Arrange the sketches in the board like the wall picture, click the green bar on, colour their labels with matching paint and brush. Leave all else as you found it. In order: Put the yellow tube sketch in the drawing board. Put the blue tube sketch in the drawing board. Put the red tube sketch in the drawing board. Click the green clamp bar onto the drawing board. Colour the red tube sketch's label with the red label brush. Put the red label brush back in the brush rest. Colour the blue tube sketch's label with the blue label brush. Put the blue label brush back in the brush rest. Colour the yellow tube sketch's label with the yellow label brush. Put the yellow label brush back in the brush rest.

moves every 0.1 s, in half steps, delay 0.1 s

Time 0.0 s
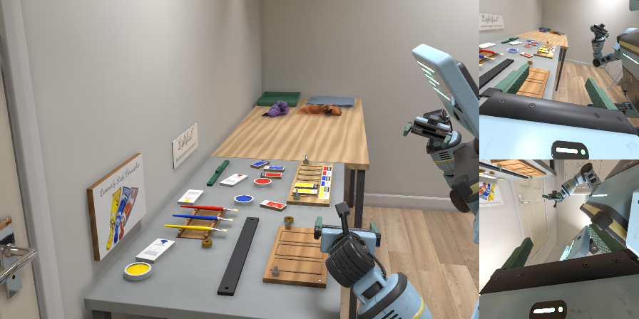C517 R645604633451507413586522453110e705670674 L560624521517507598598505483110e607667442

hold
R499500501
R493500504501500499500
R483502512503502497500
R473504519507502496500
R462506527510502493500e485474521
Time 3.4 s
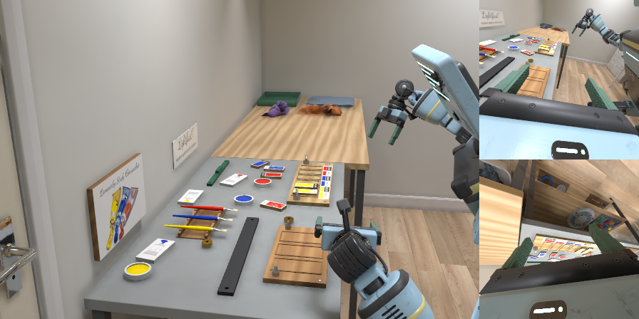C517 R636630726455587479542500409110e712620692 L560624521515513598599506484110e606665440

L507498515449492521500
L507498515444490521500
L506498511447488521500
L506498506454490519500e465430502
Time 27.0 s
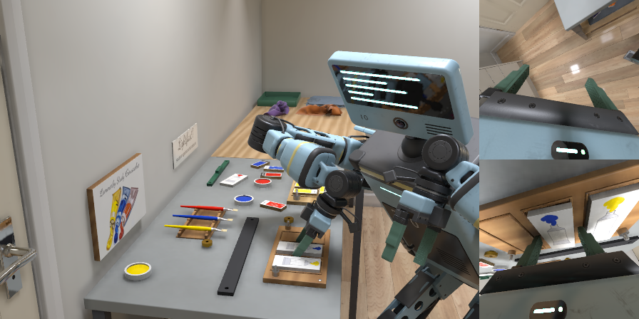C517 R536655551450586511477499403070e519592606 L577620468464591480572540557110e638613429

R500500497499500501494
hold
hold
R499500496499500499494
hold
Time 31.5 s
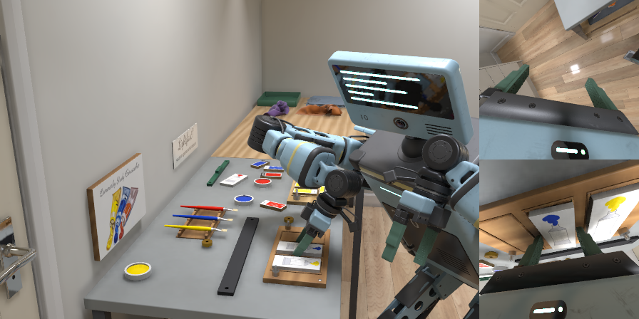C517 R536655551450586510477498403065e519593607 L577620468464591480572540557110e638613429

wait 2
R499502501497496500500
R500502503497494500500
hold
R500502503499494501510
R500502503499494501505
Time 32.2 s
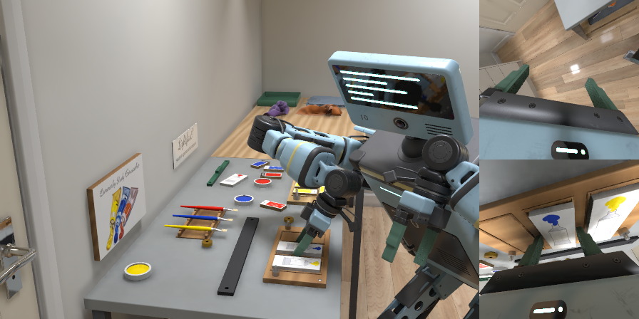C517 R536655551451586510477498403065e519593607 L577620468464591481572540557110e638613429

hold
hold
hold
hold
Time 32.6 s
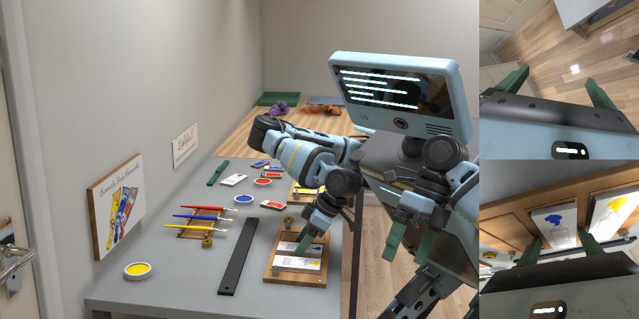C517 R536655551450586508480498402070e519593608 L577620468464591481572540557110e638613429

R499500499500500500500
R499498499500502500500
R500498497
R501498496501502499500
R500498497
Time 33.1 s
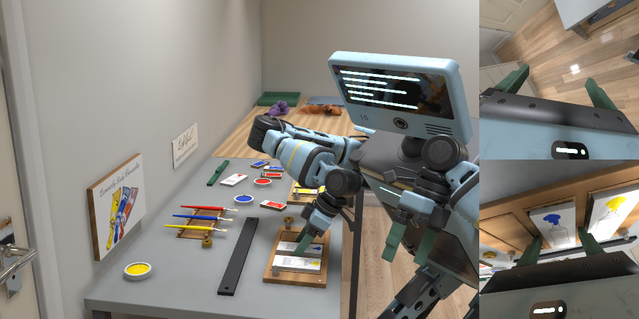C517 R536655551450586509479498402070e519593607 L577620468464591480572540557110e638613429

hold
hold
R500500500499500501494
hold
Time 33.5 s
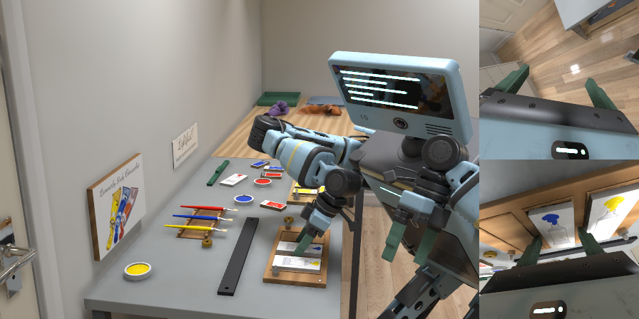C517 R536655551451586510478498402069e519593607 L577620468464591480572540557110e638613429

R500500497500500500494
hold
R500500497499500499494
hold
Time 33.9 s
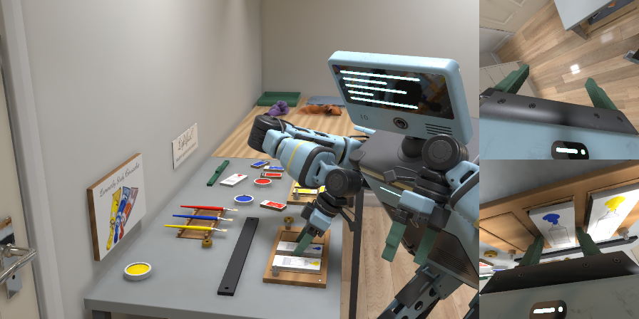C517 R536654551450586510478499402063e519592607 L577620468464591480572540557110e638613429

R500502500500500500494
hold
R499502499499500501494
hold
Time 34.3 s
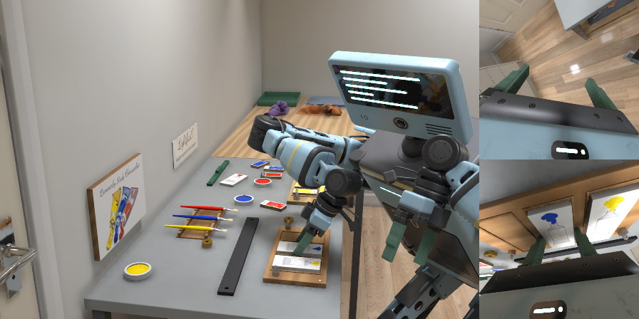C517 R536654551451586510478499402055e519592607 L577620468464591480572540557110e638613429

hold
R500500500500500500500
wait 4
R500500500500500500515
hold
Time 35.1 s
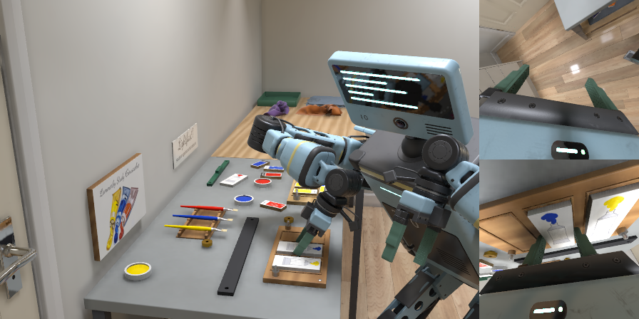C517 R536654551450586510478498402055e519592607 L577620468464591480572540557110e638613429

hold
hold
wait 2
R500486500
R499470499
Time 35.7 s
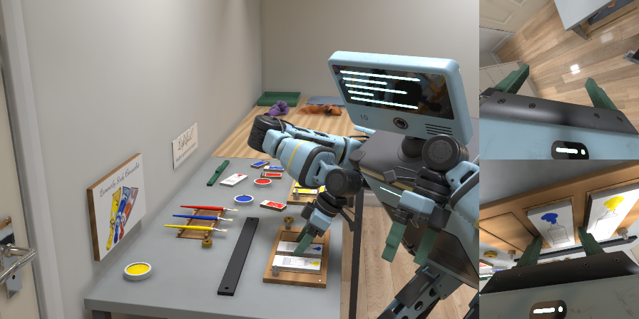C517 R536654551450586510478498402070e519592607 L577620468464591480572540557110e638613429

R499446499
R500432500500500500506
R500442500
R500464500
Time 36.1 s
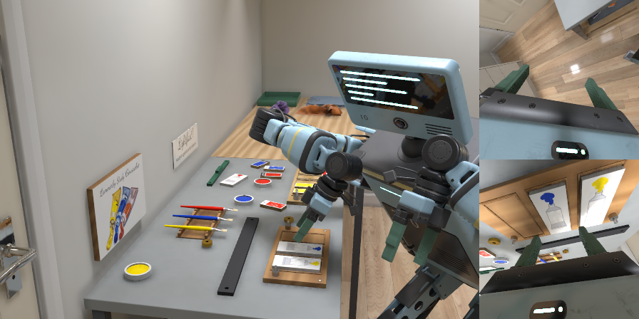C517 R536642551450586509478498402076e520587609 L577620468464591480572540557110e638613429

R499484499
hold
hold
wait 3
B500500496
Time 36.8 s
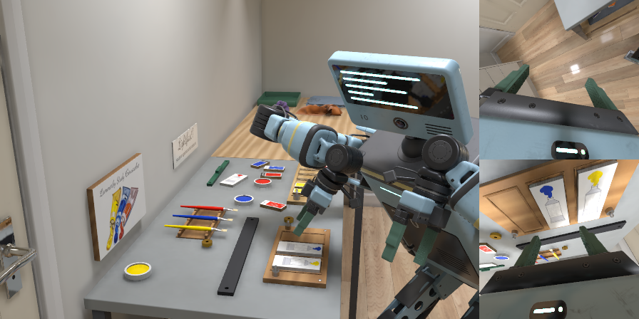C517 R536639551450586510478498402076e521585610 L577620468464591480572540557110e638613429

B500500484
B500500467
B499501451
B499501440
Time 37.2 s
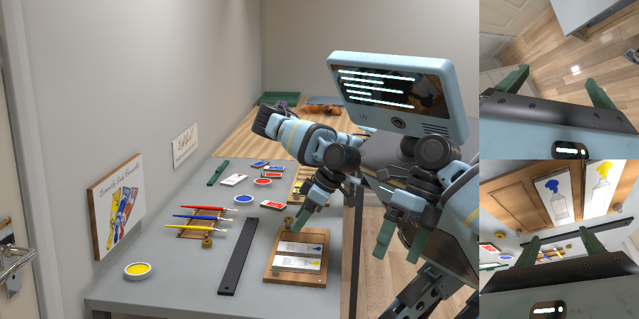C517 R535639556451586512474498404076e523585616 L571620471463591482574540554110e630613430

B499501434
B499500435
B499500440
B500500451
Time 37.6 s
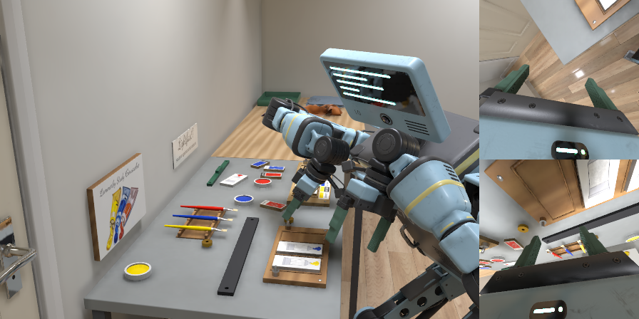C517 R534639578454586521456498410076e533585639 L553620487461591490583540539110e603613436

B500501466
B500501484
hold
hold
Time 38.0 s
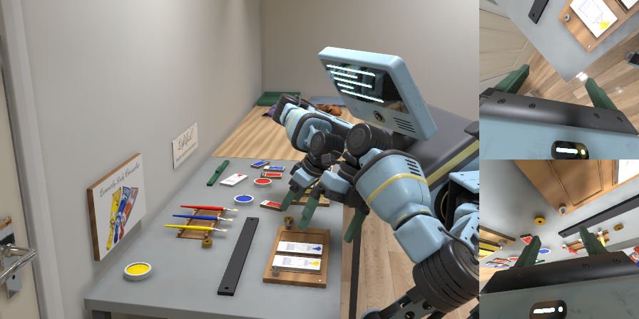C517 R535639590457586526446498416076e541585651 L544620498460591494587540529110e588613441

hold
hold
R496500510501496499500
R489498526501490496500
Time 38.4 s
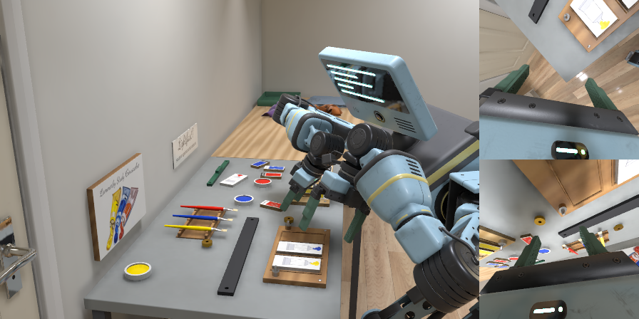C517 R535639590457586526446498416076e541585650 L544620498460591494587540529110e588613441

R480498550503480494500
R471496573504470493500
R463496593504462490500
R458496607504456490500e560536642
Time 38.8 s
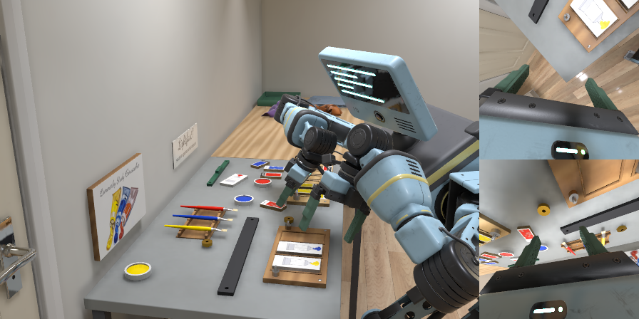C517 R530638600457587522459502409076e543588664 L544620498460591494587540529110e588613441

R454498614504452490500e577540636
R454498614504452490500e588544627
R454498614503452491500
R454498614503450494500
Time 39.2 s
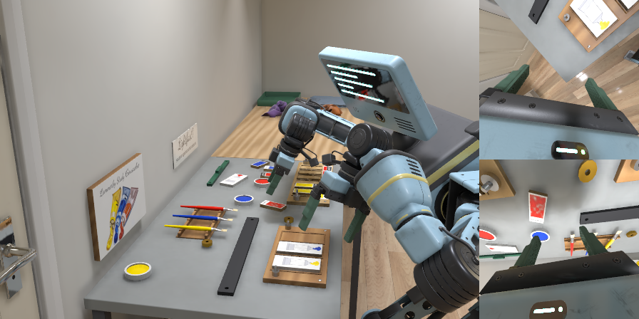C517 R521638624458590510492507401076e559597694 L544620498460591494587540529110e588613441

R454502614501448496500
R454504614500448497500
R454504614497450497500
R455506612496450499500
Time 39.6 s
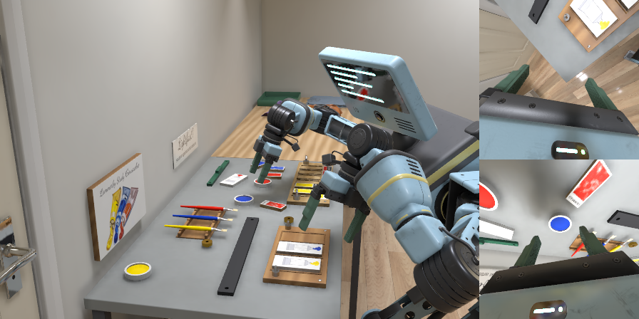C517 R511638649461592495530507405076e579607710 L544620498460591494587540529110e588613441

R455510610493448502500
R456512611490448502500
R458512610489448503500
R458512604489450506500e486496495
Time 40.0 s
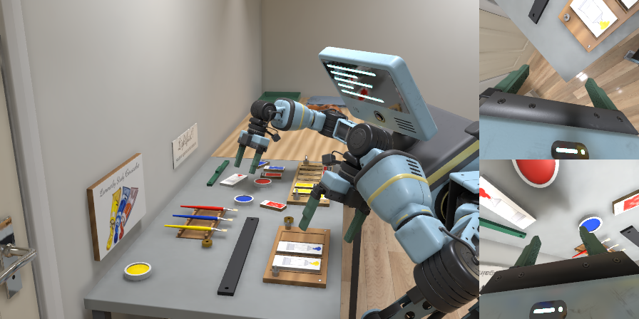C517 R501640674468591475564502423076e588612715 L544620498460591494587540529110e588613441

R463512590490458507500e476494490
R471516573490468507500e470496488
R484518543496480504500
R493516516
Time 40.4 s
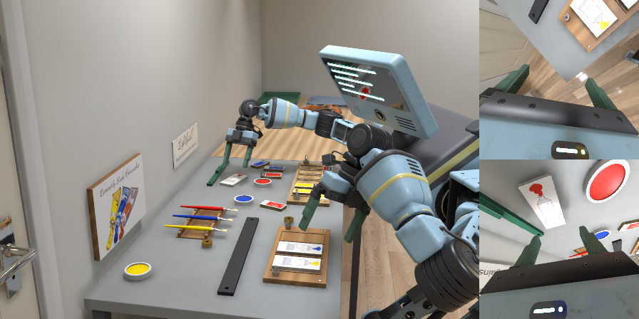C517 R494642693474587458585499447076e583612713 L544620498460591494587540529110e589612441

R500510503
R500504500
hold
hold
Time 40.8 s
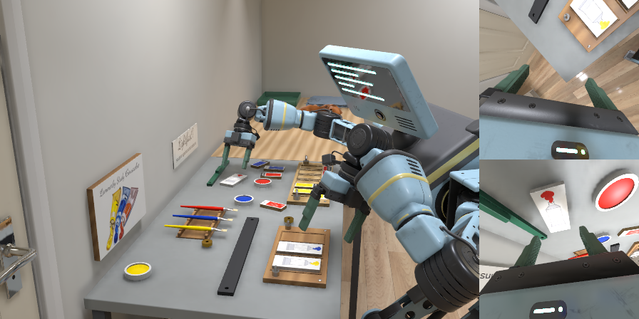C517 R493645695475587457586500450076e582612712 L544620498460591494587540529110e589612441

hold
R500510500
R500524500
R500542500
R499552499499500501500
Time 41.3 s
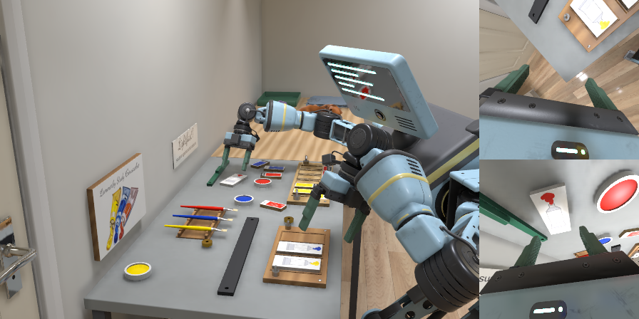C517 R493647695475587457586500450076e582613712 L544620498460591494587540529110e589612441

R499546499
R500532500
R500520500
R500512500
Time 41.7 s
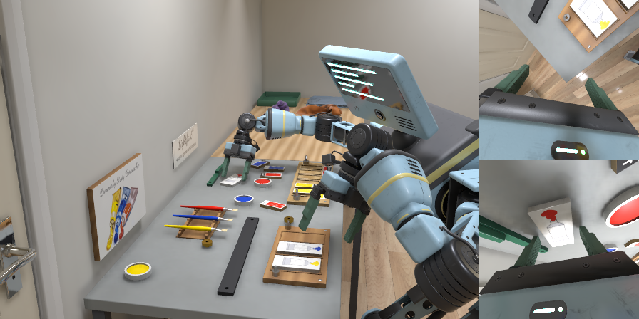C517 R492657695474586457586500450076e583615713 L544620498460591494587540529110e589612441

R500506500
hold
R500502500500500500494
hold
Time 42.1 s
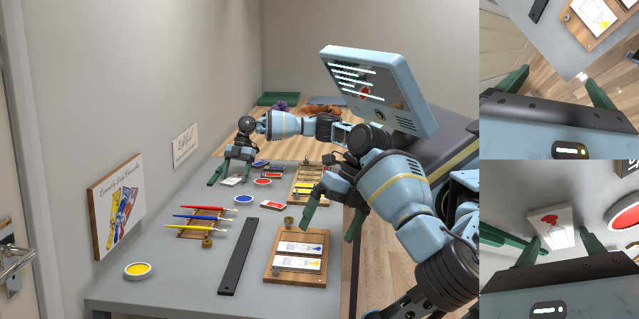C517 R492658695474586457586500450075e583615713 L544620498460591494587540529110e589612441

R500502500500500500494
hold
R500502500500500500494
hold
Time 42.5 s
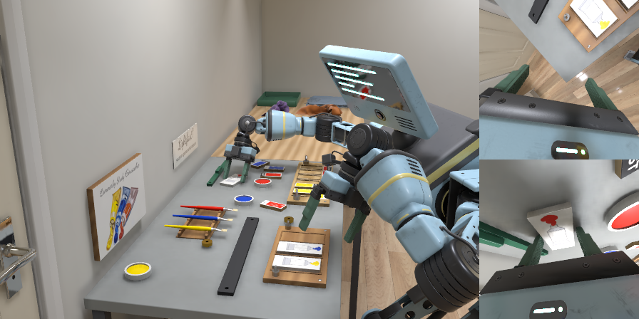C517 R492658695474586456586500450059e583615713 L544620498460591494587540529110e589612441

R500502500500500500494
hold
R500502500500500500494
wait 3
R500490500
R499476499
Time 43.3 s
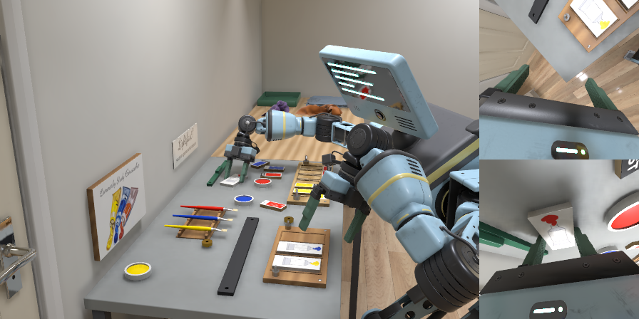C517 R492658695474586456586500450055e583615713 L544620498460591494587540529110e589612441

R500450492501502499500
R504430482501506499500
R513426452507514498500
R524434420511524497500
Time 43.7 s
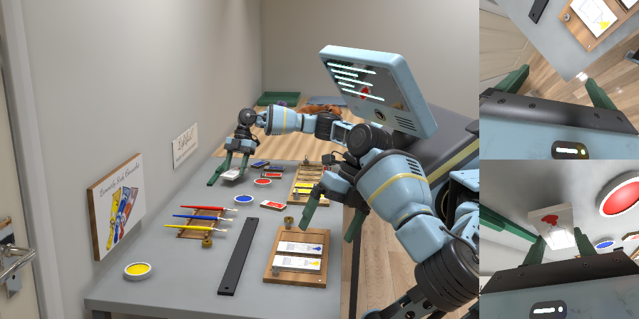C517 R493648693474587458585500448055e583613713 L544620498460591494587540529110e589612441

R534456399511530497500
R536476391511534497500
R538486386510536498500e493486496 Le499500499
R538486383510536501500
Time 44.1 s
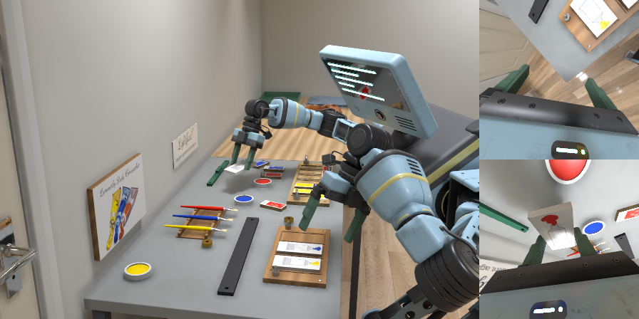C517 R500638673468591472572504431055e586612714 L544620498460591494587540529110e589612441

R542486382510536501500
R542490382507536501500
R542494385503536503500e440468464
R543496386501534504500e431460450 Le497502503
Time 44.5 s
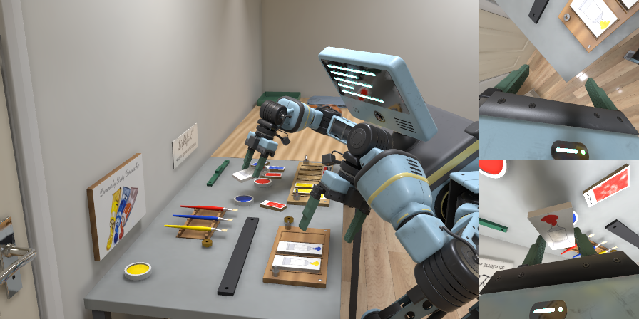C517 R508636648461591489551511414055e578607710 L544620498460591494587540529110e589612441

R545498385500534503500e423456436
R545502385497534503500e418456421
R546504386496534504500e419458411
R549506386494532506500e422458394
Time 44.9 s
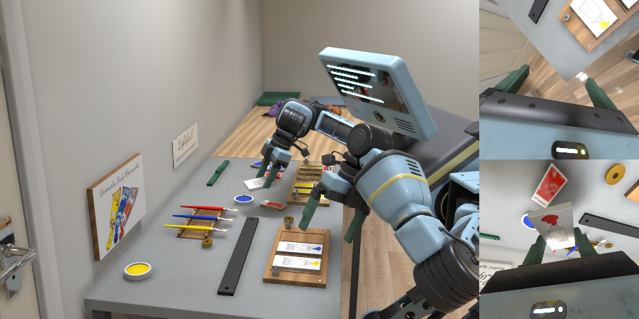C517 R518636623457590499527512405055e562598696 L544620498460591494587540529110e588613441

R551510385492532506500e430456382
R551512385490532504500
R549512386489532506500
R549514386490530507500
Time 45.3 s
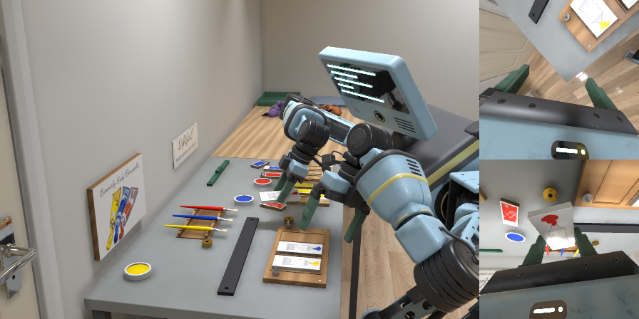C517 R528638597453588506503508400055e546589671 L544620498460591494587540529110e588613441

R549520392490528507500e475478359
R542526405490526507500
R527534440493516504500
R512542476
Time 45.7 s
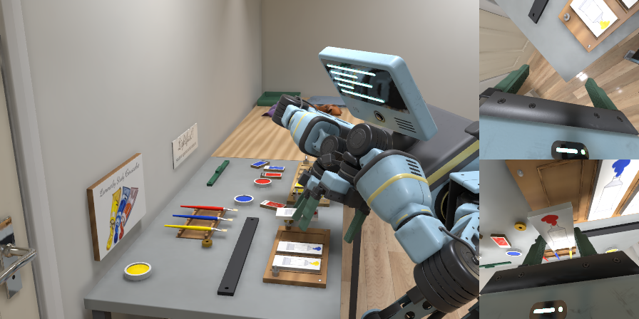C517 R538642574450586510481500402055e540585641 L544620498460591494587540529110e588613441

R503536494
R500522500499500499500
R500510500
hold
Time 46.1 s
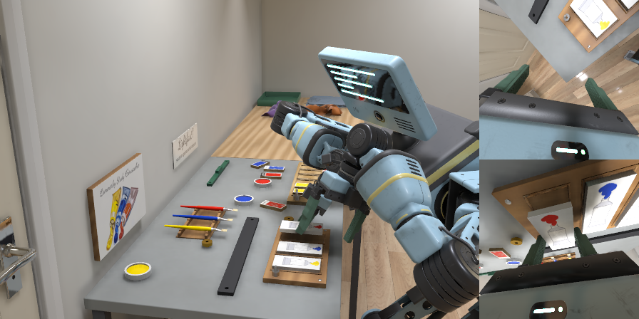C517 R540649571450586510479499402055e538588636 L544620498460591494587540529110e588613441

hold
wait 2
R501504501
R503508500
R503514500503502500500
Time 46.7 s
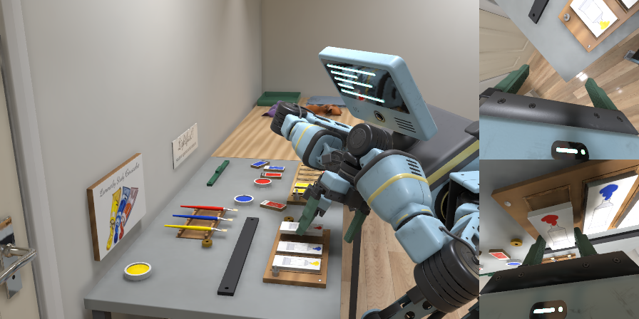C517 R540650571450586509479498402055e538589636 L544620498460591494587540529110e588613441

R503518500
R501518499
R501514499
R501508499
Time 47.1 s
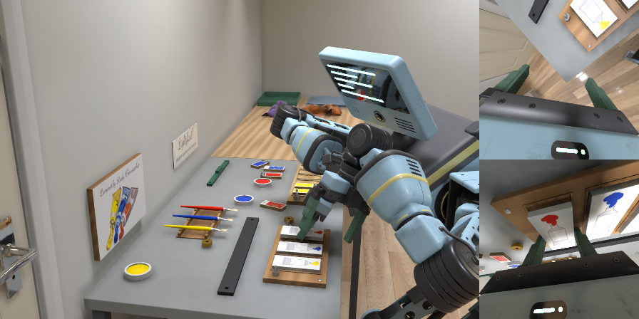C517 R540653571451586511478500403055e537591634 L544620498460591494587540529110e588613441

R500504500
R500502500
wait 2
R500502500501500499515
hold
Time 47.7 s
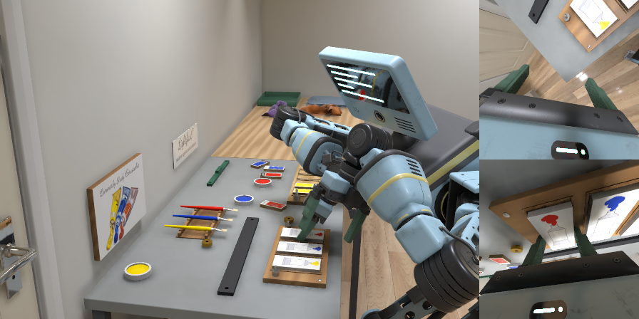C517 R540654570450586511478499403055e537591634 L544620498460591494587540529110e588613441

hold
hold
R500500500
hold
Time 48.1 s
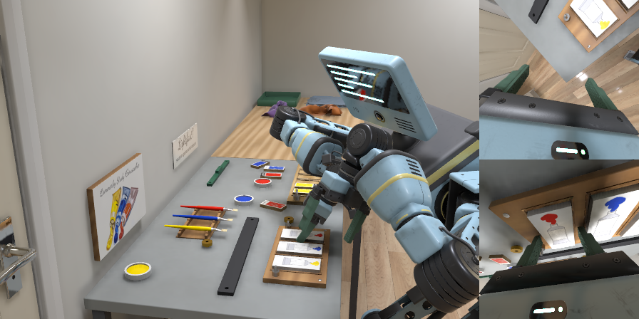C517 R541655570451586511478500403070e537592633 L544620498460591494587540529110e588613441

hold
R499482501
R497462506
R486442529
R474432556499498499503e515466585
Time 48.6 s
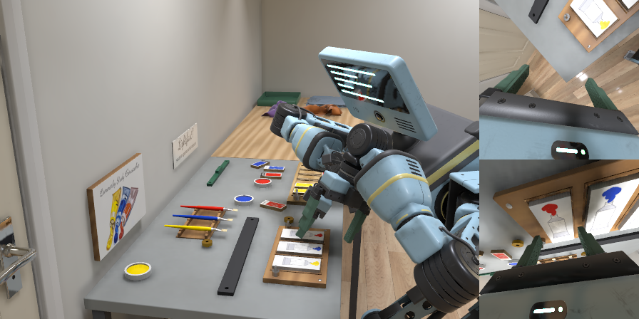C517 R540649572451586511478500402070e538590635 L544620498460591494587540529110e588613441

R462450585497498497500e519482621
R454476608496500496500e526506637
R449492615496500496500
R449494615497500497504
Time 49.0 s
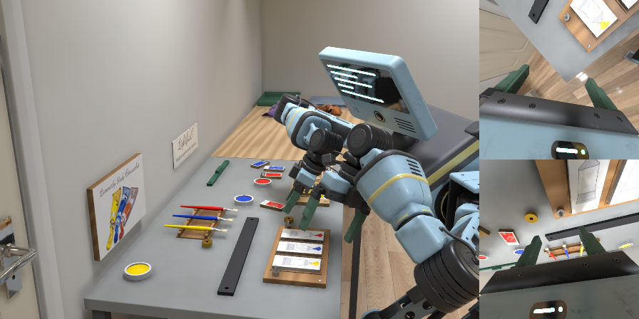C517 R531640592453588509479498402073e542586659 L544620498460591494587540529110e588613441

R449494615497500497500
R449492615
R449494615499500499500e572532604
R449494615499498499503e576532591
